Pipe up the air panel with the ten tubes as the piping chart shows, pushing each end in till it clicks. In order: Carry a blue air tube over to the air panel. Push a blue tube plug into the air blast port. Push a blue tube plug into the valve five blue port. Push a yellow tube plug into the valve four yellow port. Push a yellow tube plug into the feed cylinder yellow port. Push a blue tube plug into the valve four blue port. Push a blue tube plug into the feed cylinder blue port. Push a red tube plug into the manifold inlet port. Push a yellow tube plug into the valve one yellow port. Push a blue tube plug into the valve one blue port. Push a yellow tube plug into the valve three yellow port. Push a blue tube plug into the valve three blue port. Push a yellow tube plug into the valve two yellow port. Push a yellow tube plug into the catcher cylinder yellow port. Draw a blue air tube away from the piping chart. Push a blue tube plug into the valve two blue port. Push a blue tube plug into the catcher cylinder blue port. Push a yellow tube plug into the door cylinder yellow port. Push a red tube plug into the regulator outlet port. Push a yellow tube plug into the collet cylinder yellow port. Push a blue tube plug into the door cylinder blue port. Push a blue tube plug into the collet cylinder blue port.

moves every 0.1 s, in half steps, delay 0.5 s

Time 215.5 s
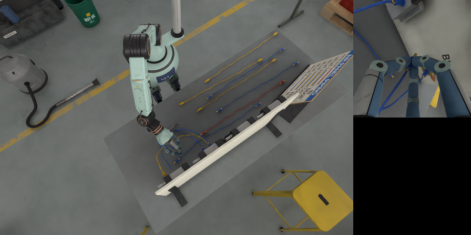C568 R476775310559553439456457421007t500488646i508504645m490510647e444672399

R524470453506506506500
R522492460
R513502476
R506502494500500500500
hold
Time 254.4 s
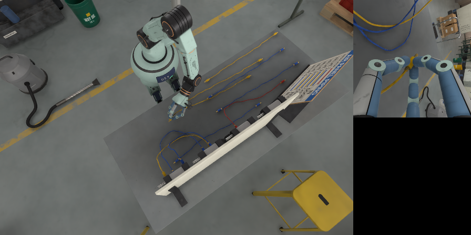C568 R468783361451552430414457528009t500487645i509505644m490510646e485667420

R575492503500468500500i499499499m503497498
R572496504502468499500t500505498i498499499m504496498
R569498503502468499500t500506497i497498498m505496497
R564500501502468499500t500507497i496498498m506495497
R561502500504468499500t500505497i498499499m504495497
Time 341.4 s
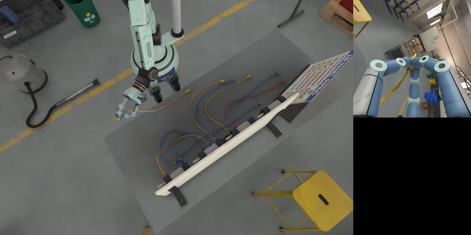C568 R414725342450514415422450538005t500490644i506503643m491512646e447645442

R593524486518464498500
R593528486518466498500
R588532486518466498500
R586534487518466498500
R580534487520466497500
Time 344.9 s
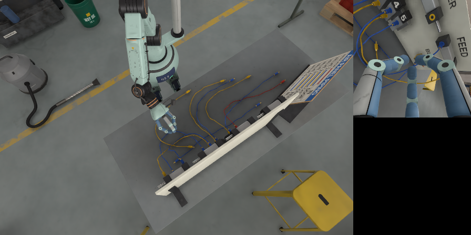C568 R469750332553555435449459424014t500485646i513507646m487507646e444650428

R435582538503490501500
R441590531503492501500
R450592526503494501500
R459592521501494502500
R468586518501496502500
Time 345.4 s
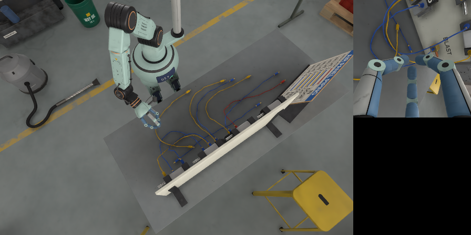C568 R447768344560556443462458418014t500485646i513507646m487508646e430656419

R479570512501498502500
R487546507
R495524504501500502500
hold
R500500500
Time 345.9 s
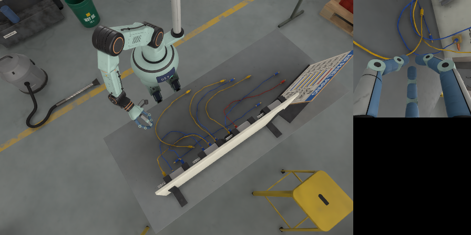C568 R433792352564558449468459415014t500485646i513507646m487508646e413672405

hold
R502500495t500504500i497498500m504498500
R514502485503504501500
R524508472501510502500t500505500i496498500m504498500
R531512468500516500500t500505500i496498500m504498500
R529516469500520500500t500504500i496498500m504498500
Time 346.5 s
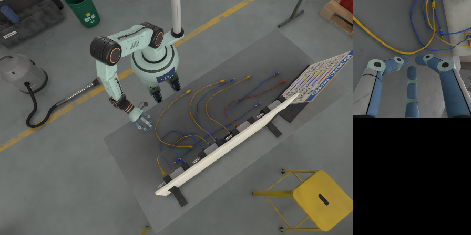C568 R431801353563558449469459414014t500485646i513507646m487508646e407681400

R526522472500520500500t500505500i496498500m504497500
R522528477500514500500t500504500i496497500m504497500
R514530486t500502499i498499499m502498499
R506524494t500505498i494496497m506496497
R502514499498502501500t500507497i491495495m509494495
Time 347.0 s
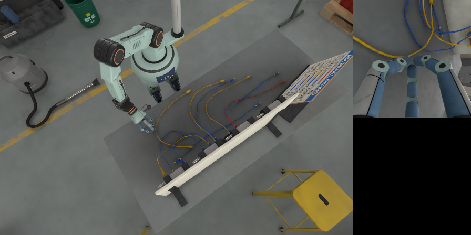C568 R435802348560559446463460416005t500490646i509505646m491505647e412682397

R495508504500500500500t500509495i487492492m512492492
R484506514500494500500t500509495m512491492
R469506526500490500500
R460504537503486501500
R453504540503484501500
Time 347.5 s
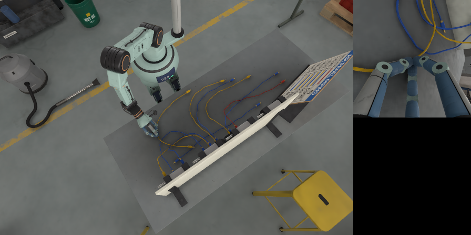C568 R440808343554559440455460420000t500494646i507505647m494505647e417687392

R449504537502484499500
R448504533502484499500
R444504526500486500500
R441504519501488502500
R438504509503488501500
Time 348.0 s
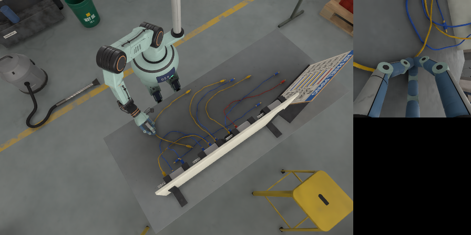C568 R435809348558558443460459418000t500496646i507505647m495505647e410687394

R437506503503490501500
R437506497500492500500
R438506492500492500500
R438506488503494501500
R439506483503494501500
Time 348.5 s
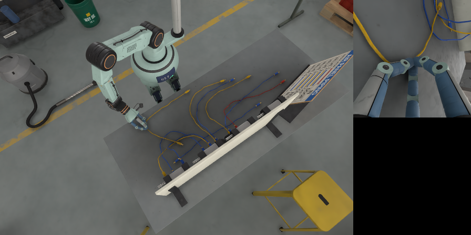C568 R421809356565558451471459414000t500496646i507505647m495505647e398689400

R440506479501494502500
R441506476501494502500
R442508474501494502500
R443508471501496502500
R444508469501496502500
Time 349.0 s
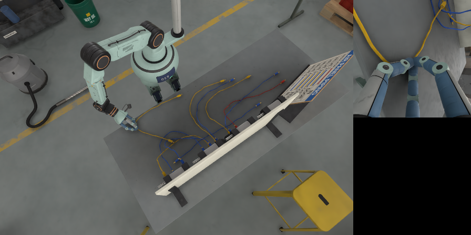C568 R405809355569558456478459411000t500496646i507505647m495505647e389693403

R446508466501496502500
R447508464501496502500
R448510465501496502500
R453510470501496502500
R466504476t500507497m510491493
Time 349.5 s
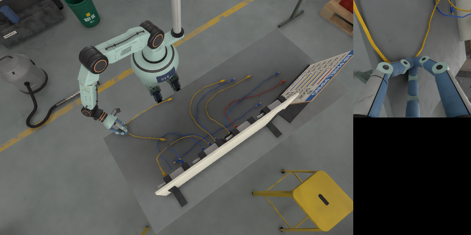C568 R390808349571558460483459410000t500496646i507505647m495505647e383701404

R488488485501496502500t500499499i495496496m503496496
R517470494501494502500t500488500i506503499m492502499
R546456499500488500500t500483500i513507500m486506500
R569458503500484500500
R582466503500482500500m491505501
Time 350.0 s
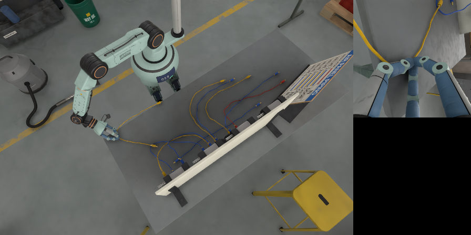C568 R377808340573558464488459410000t500496646i507505647m495505647e379712403

R588474503502480499500i504502500
R592480503502478499500
R592486503500478500500
R584494502499482498500
R571502503499486498500
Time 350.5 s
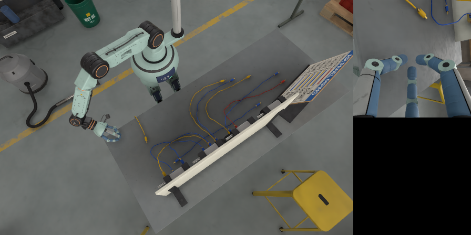C568 R385801338575559470495459409022t500480646i516509647m484509647e384705401

R554510502500490500500
R534512501500494500500
R515508499
hold
R500500500
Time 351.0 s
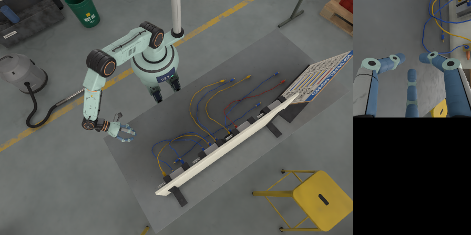C568 R409796339579559484512459409029t500477647i520511647m480511647e397697396

hold
hold
R499476504t500494500i505503500m495503500
R501452508
R503430509
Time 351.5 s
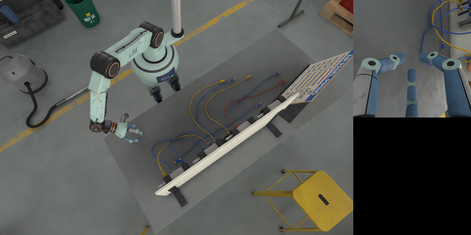C568 R417798339580559488516459410029t500477647i520512647m480511647e401697393

R504420511
R502410512
R502406512
R503406514
R503408514
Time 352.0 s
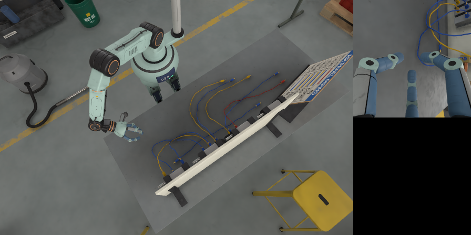C568 R417793340580559488516459410037t500473647i523513647m477513647e402692395

R505412513
R504414511
R503428509
R503442508
R501468504502500499500
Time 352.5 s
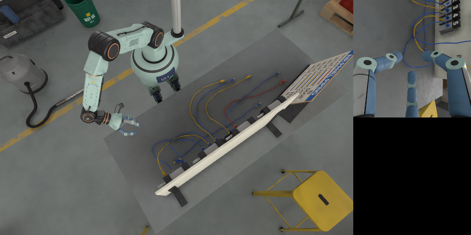C568 R418769344580559487516459410041t500472647i525514647m475514647e407676405

hold
hold
hold
hold
R501500497498500501500
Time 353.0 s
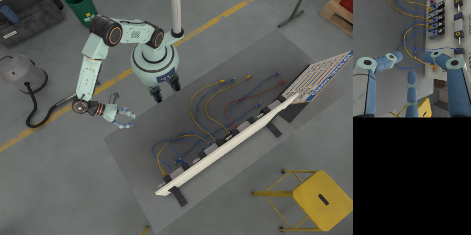C568 R420748347580559488516459410041t500472647i525514647m475514647e412665413

R505498490495502504500
R512498481491506505500
R521498469488508508500
R527496461485512512500
R530492453482516515500
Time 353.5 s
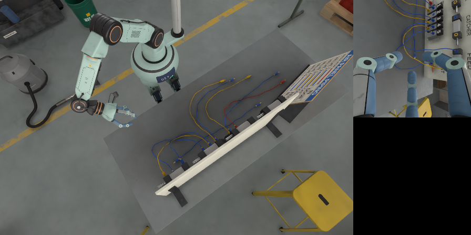C568 R420747347580559488516460410041t500472647i525514647m475514647e413664414

R534490446478518516500
R534486441475522519500
R534480441474526522500
R531474444474530522500
R528468452474532524500
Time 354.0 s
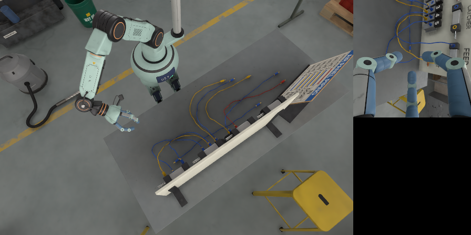C568 R424746339574563476513451414041t500472647i525514647m475514647e417662415

R520466461475536526500
R514462474477540525500
R505460490480544526500
R499458504483548525500
R498456513487554517500
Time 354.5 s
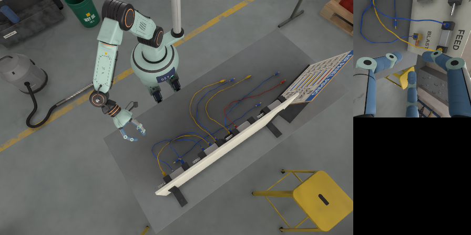C568 R432741323553566447505435424041t500472647i525514647m475514647e428655422

R505454520491560503500
R515460524496562489500
R526472531501558478500
R535488541507552472500
R547502555516550467500
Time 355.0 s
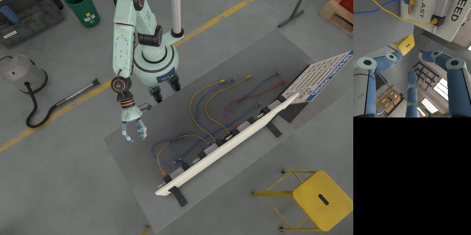C568 R433730318511562422493422437041t500472647i525514647m475514647e441646437

R559516570522544467500
R569522582529538467500
R575524588533532467500
R581524592536526468500
R586522595536522468500
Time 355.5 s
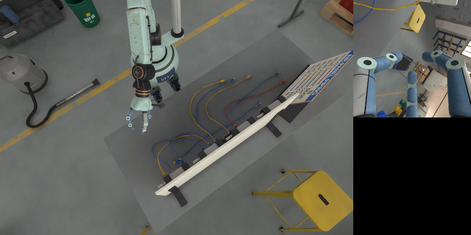C568 R438723328480564426450429451041t500472647i525514647m475514647e447643450

R586516595536518470500
R578510589536512475500
R570504579532508476500
R560500568527504480500
R549498555522502484500
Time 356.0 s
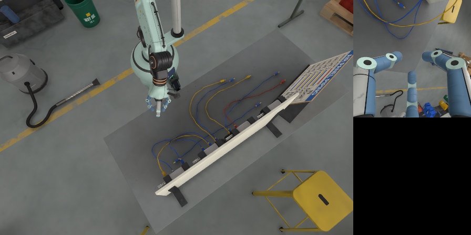C568 R459730352484587454419462456041t500472647i525514647m475514647e447642457

R536498542517502488500
R522498526512500492500
R510498511507500495500
hold
hold
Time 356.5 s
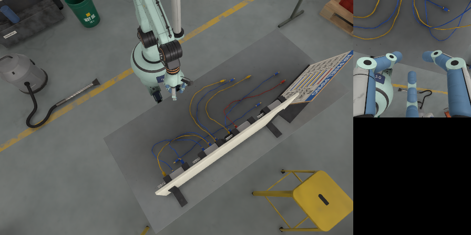C568 R479732375501598480410492457041t500472647i525514647m475514647e446641462

hold
hold
hold
B499498497
B499494490
